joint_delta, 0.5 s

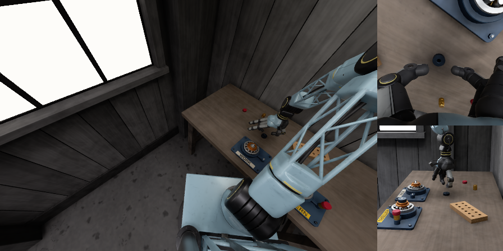R joints 43 35 12 115 -13 31 -93, 552 -315 919, -1 1 -100, 31 95 1, 48, tips 0 -37 158, 30 125 157, 0 35 160, -30 125 157. Torso joints 547. Base. Camera 13 209 1689, 58 5 -81, 9 -100 0

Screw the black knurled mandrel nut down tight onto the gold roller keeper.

R495524493495487478499501t500500500i500501500m500501500r500500500 B500500500
